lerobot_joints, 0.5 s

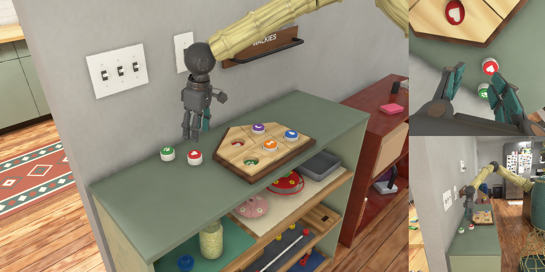R joints 125 13 50 90 -57 -60 42, 808 46 96, 12 3 -99, -27 96 0, 58. Torso joints 573. Base. Camera 199 622 582, 60 -60 -52, -73 -68 -5
{"j1.pos": 125.4, "j2.pos": 13.0, "j3.pos": 50.4, "j4.pos": 89.5, "j5.pos": -57.0, "j6.pos": -60.0, "j7.pos": 42.4, "grip.pos": 52, "t1.pos": 573.4, "forward.pos": 0.0, "left.pos": 0.0, "turn_left.pos": 0.0}

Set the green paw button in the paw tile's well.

{"j1.pos": 125.2, "j2.pos": 1.0, "j3.pos": 45.4, "j4.pos": 79.9, "j5.pos": -56.7, "j6.pos": -55.9, "j7.pos": 66.9, "grip.pos": 52, "t1.pos": 572.5, "forward.pos": 0.1, "left.pos": 0.0, "turn_left.pos": 0.0}
